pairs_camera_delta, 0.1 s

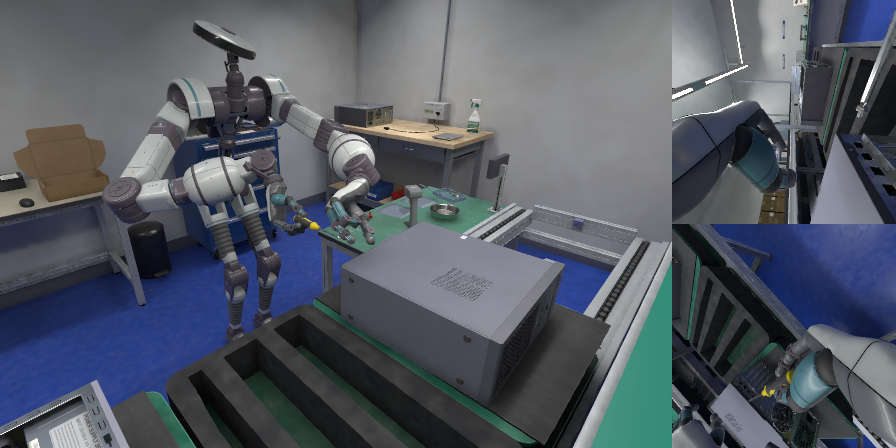R -107 -12 1120, 76 32 -57, -22 95 24, 14, tips 21 40 153, 33 73 154, 8 75 154. L 55 31 871, 38 76 -53, 77 6 64, 24, tips 21 -27 153, 22 -89 155, 9 -54 93. Base. Camera 1496, -1 -91 -41

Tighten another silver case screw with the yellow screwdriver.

R: position x=+0 y=+11 z=-7 rotation rx=-6.5 ry=-2.6 rz=+6.5 grip=-14 thumb thumb_x=+1 thumb_y=+19 thumb_z=-6 index index_x=-2 index_y=-11 index_z=-4 middle middle_x=+0 middle_y=-8 middle_z=-4 | L: position x=+0 y=+0 z=+0 grip=-1 thumb thumb_x=+0 thumb_y=+0 thumb_z=+0 index index_x=+0 index_y=+0 index_z=+0 middle middle_x=+0 middle_y=+0 middle_z=+0 | base forward=+0 left=+0 turn_left=+0.0
